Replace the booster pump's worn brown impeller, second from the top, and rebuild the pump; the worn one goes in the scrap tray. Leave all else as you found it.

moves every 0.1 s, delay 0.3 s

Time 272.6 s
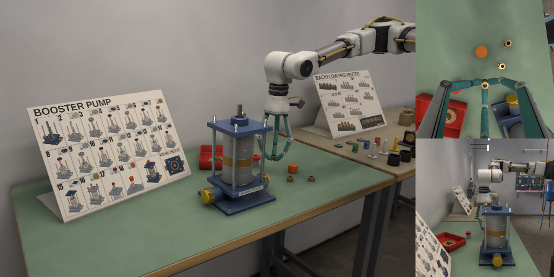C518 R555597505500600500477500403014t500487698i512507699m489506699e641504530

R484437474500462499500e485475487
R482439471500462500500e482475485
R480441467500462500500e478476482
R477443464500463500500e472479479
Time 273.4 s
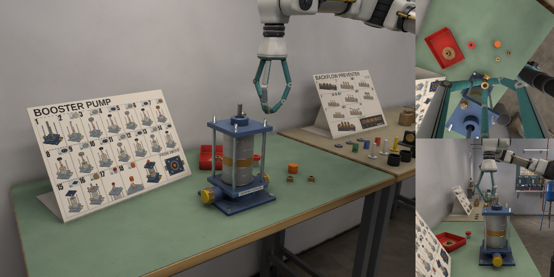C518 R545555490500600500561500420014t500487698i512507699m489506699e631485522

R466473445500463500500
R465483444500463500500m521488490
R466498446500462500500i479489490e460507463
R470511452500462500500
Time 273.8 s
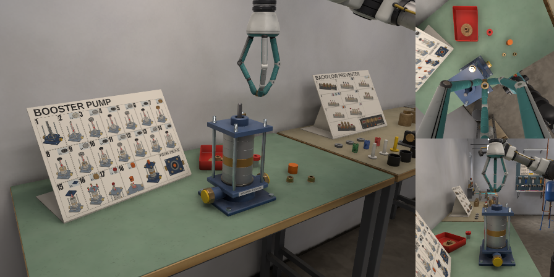C518 R535541475500600500589500454014t500487698i512507699m489506699e618480511

R476524462500462501500
R483533472500463501500
R490534484500468501500
R496530491500473500500e493520500
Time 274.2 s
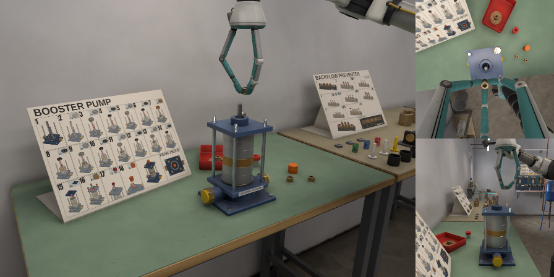C518 R524538457501600500600499497013t500487698i511507698m489506699e604481498

R499519496500483501500
hold
hold
hold
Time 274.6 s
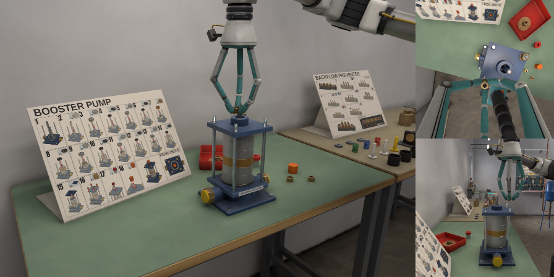C518 R519549450501600500594499535013t500487698i511507698m489506699e598489495

hold
hold
hold
R501499499
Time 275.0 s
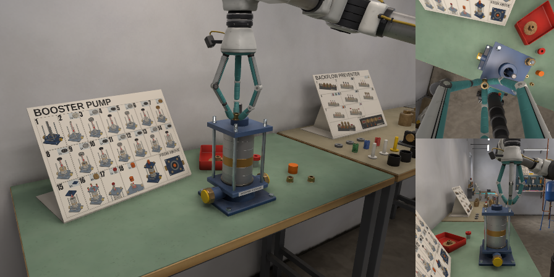C518 R519552450500600500591500542013t500487698i511507698m489506699e598490496

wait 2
R501501499
R501503499
R501505499
R500506499
R500506499
R500506499
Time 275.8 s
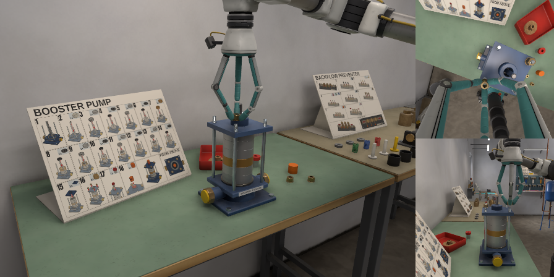C518 R519553450500600500591500542013t500487698i511507698m489506699e598491496

R500506499i480489491m522489490
R500507499
R500507499
R501507499
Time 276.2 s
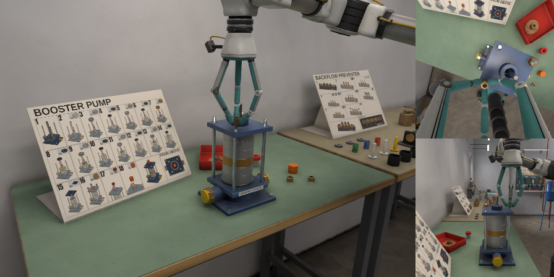C518 R519555450500600500591500542013t500487698i511507698m489506699e598492496

R501506499
R501504499
R500502499
hold
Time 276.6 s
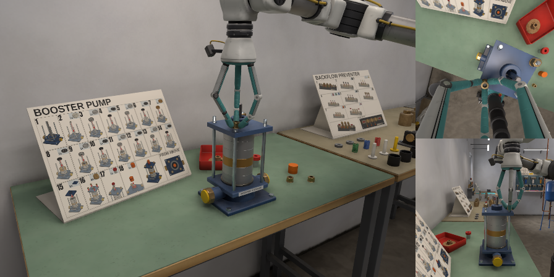C518 R519558450500600500591500542013t500487698i511507698m489506699e598493497

hold
R501499499500515500500
R501499499500532500500e501494499
R501499500500552500500
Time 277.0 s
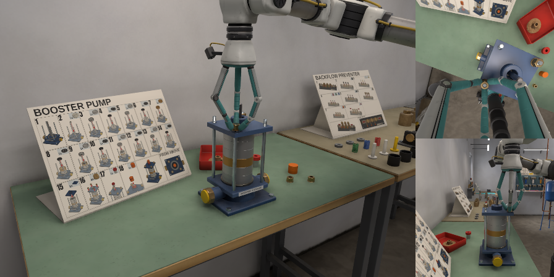C518 R519559450500600500591500542013t500487698i511506698m489506699e598494497

R501499500500565500500e504487499
R501499500500572500500
R501499499500575500500e502484496
R502499499500576500500
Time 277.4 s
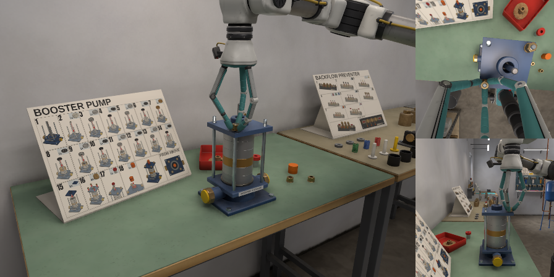C518 R519559450500600500600500504013t500487698i512506698m489506699e598493497

R502499499500576500500e503482495
R502499499500576500500
R502499499500576500500e502480492
R502499499500576500500
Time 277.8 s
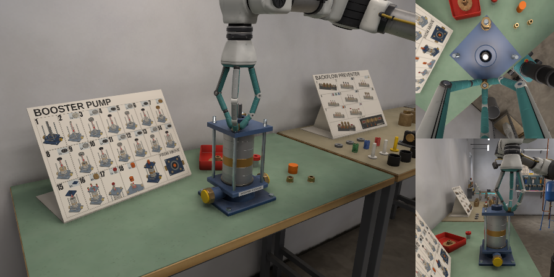C518 R519559450500600500568500426013t500487698i512506698m489506699e599488496

R502499499500576500500e504479491
R502499498500576500500
R502499498500576500500e503479488
R502499498499576500500e503477486
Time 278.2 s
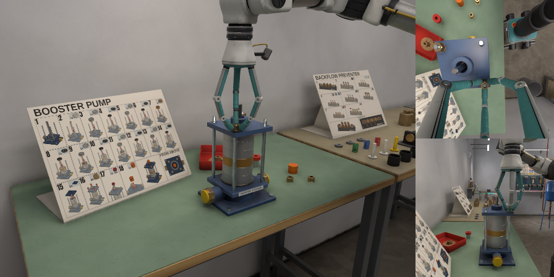C518 R519559450499600500486500401014t500487698i512506698m489507699e600481494

R501499498499575500500t500513495i479490491m521487490
R501499498500575500500e502477482
R501499498500576500500e502477480
R501498498500576500500e502476477
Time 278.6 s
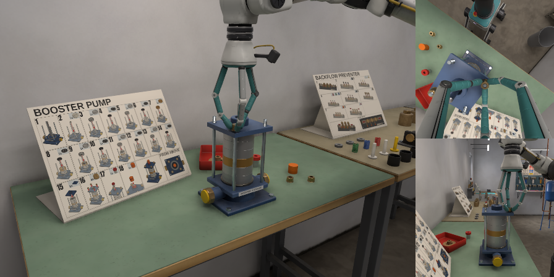C518 R519559450499600500415500448014t500487698i511507698m489507699e602474490

R501499498500576500500
R501499498500576500500e500487484
R500498499500576500500e499496494
R500498499500576500500e500500499
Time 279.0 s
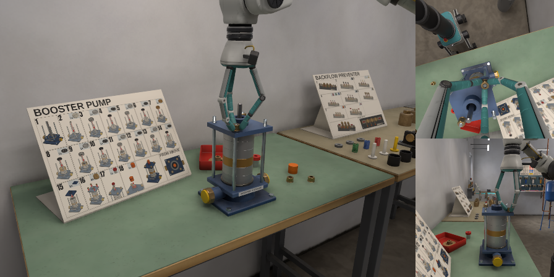C518 R519559450500600500406500533014t500487698i511507698m488506699e603465484

R500499499500576500500e499501499
R501498499500576500500e499501499
R501498499500569500500t500510497i484492494m516491493
R501498499500538500500t500503499i495497498m506497498
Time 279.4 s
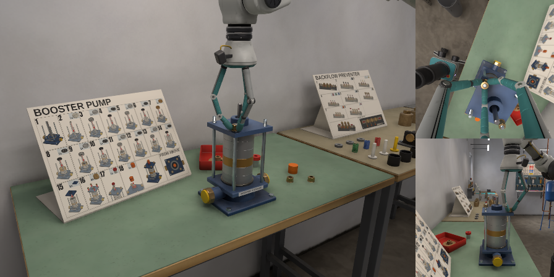C518 R519559450500600500465500594014t500487698i511507698m489506699e603462480

R501498499500501500500t500499500i500501500m499500500
R501499499500466500500t500499500i501501500m499501500
R501499499500444500500t500498500i501501500m498501500e497519520
R501499499500434500500t500498500
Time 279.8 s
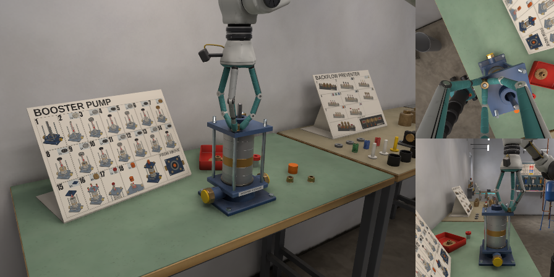C518 R519559450500600500531500595015t500486698i513507699m489507699e603461478

R501499499500430500500m499501500e497523520
R500500499500429500500i500499499
R500500499500428500500t500501500e497524517
R500499499500429500500
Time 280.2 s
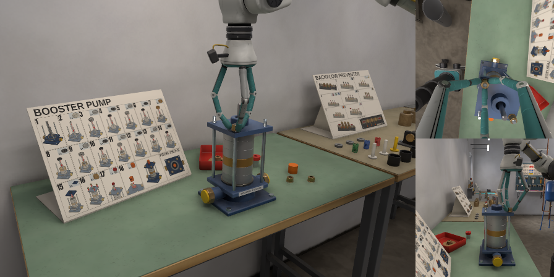C518 R519558450500600500470500595021t500483698i515509699m486508699e602466484

R501499499500429500500t500499500i502501500m498501500e497520512
R501499499500429500500i502501501
R500499499500428500500
R500499499500428500500t500499501e497520509
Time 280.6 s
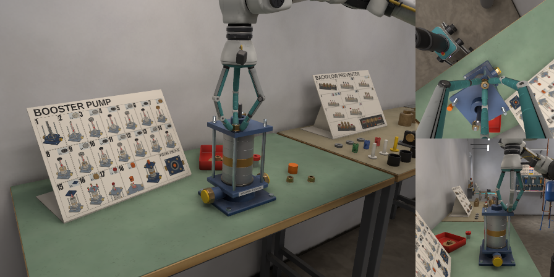C518 R519559450500600500409500542020t500484698i514508698m486508699e601474490

R500500499500429500500t500498501m499501500
R500499499500429500500i501500500
R501499499500429500500e497520507
R501499499500429500500
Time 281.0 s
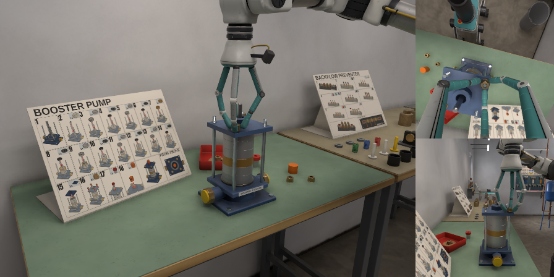C518 R519559450500600500408500461024t500482699i516509699m484509699e600481493

R501499499500429500500e498514504
R500500498500428500500
R500500498500428500500
R500500498500428500500e498514502
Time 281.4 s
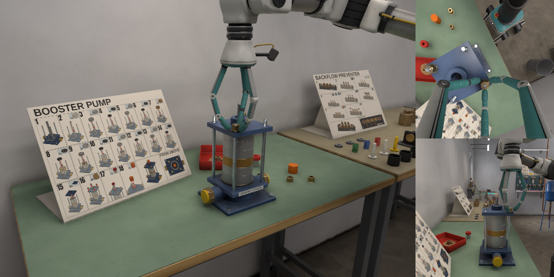C518 R519559450500600500466500406026t500481699i517510699m483510699e599487496

R500499499500429501500
R500499499500429501500
R500499499500429501500e498512502
R500499499501429500500
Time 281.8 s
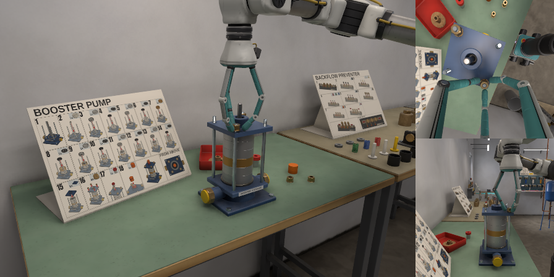C518 R519559450500600499547499412026t500481699i517510699m483510699e598492497

R501499499501431500500t500502500i498499500m502499500
R501499498500443500500t500504500i496498500m504498500
R501499498500458500500e500505501
R500499499500476500500t500504500i496498500m504498500
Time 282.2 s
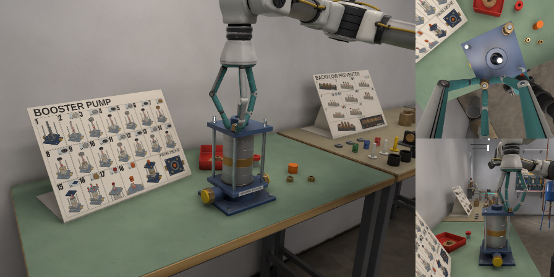C518 R519559450500600500597500475026t500481699i517509699m483510699e598496497

Rt500501500i499500500m501499500
Rt500507498i492495497m508495497
Rt500513495i483490493m516491493
Rt500514494i482490492m517490492
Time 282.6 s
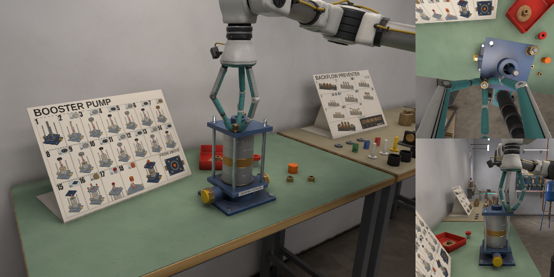C518 R519559450500600500598500521018t500484699i513508699m487508699e597498497

Rt500513495m516491493
R501499499500508500500
R501499499500523500500i484490493
R501499499500541500500
R500499499500557500500e502492500
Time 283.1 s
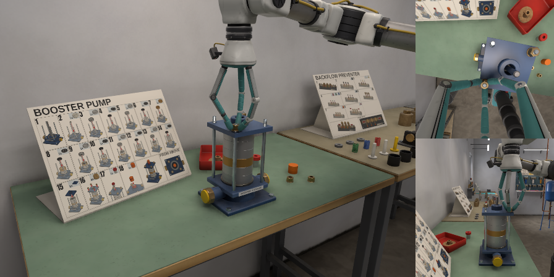C518 R519559450501600500597500523014t500486698i511507698m489507698e597498497

R500499499501566500500
R501499499501571500500
R501499499500572500500e502488499
R501499499500573500500
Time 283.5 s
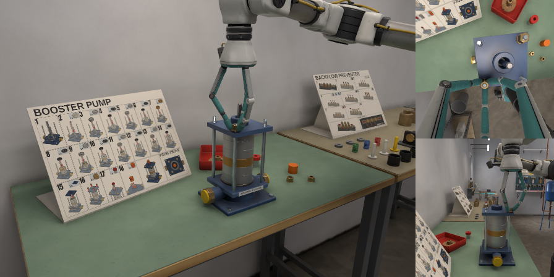C518 R519559450500600499599500484014t500486698i512506698m489507698e597497497

R501499499500573500500i482491492m516489493
R501499499500573500500t500515495i480489491m518488492e501487497
R501499499500573500500t500509497i487493495m511492495
R501499499500573500500m512492495e503483496
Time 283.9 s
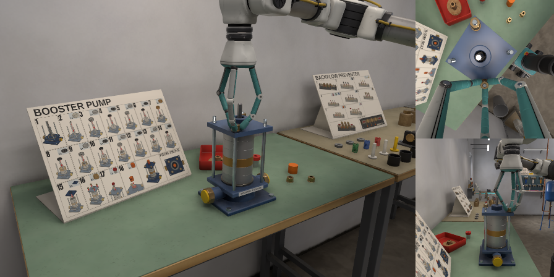C518 R519559450500600500555500417014t500486698i512506698m489507698e598493497

R501499499500573500500
R501499499500573500500
R501499499500573500500t500511496i485491494m515490494e502484494
R501499499500573500500t500513496i483489493m517489493
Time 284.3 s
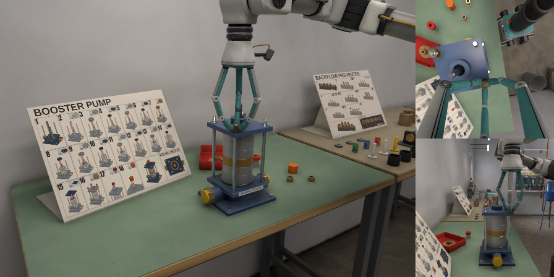C518 R519559450500600500474500403014t500486698i511507698m488507698e599488496

R501499499500573500500t500515495i481488492m519488492e503479491
R501499499500573500500i481488491
R501499499500573500500t500514495
R501499499500573500500e502481489
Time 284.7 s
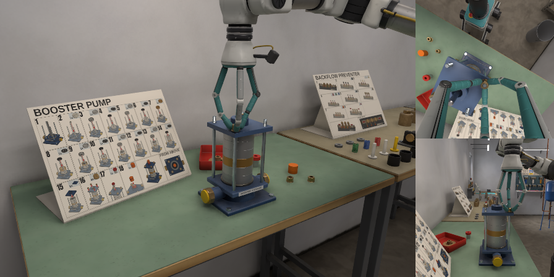C518 R519559450500600500410500456014t500486698i511507698m489507698e600483494

R501499499500573500500
R501499499500573500500e503478485
R501499498500573500500
R501499499500573500500e503477481
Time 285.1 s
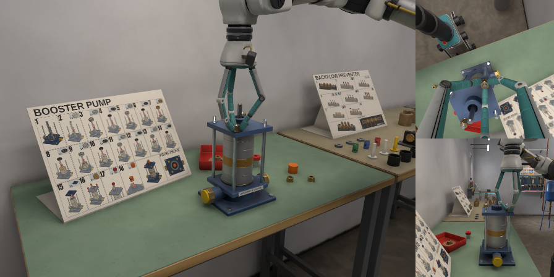C518 R519559450500600500408500538014t500487698i511507698m489507698e601476491

R501499499500573500500
R501499499500573500500
R501499499500554500500t500507498i489494496m509494496e501485484
R501499499500519500500t500501500i499500500m499500500
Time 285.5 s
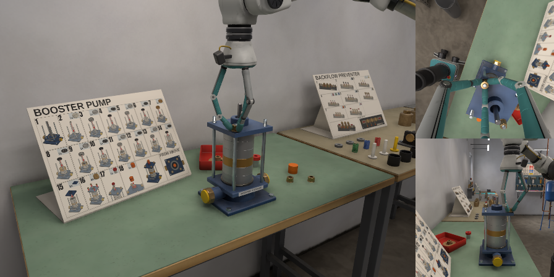C518 R519559450500600500468500595014t500487698i512507698m489507698e602468485

R500499499500481500500t500499500i501501500
R500499499500453500500t500499500i501501500m499501500e498516515
R500499499500437500500t500498500i501500500m499501500
R501499499500431501500m499501500e496522519
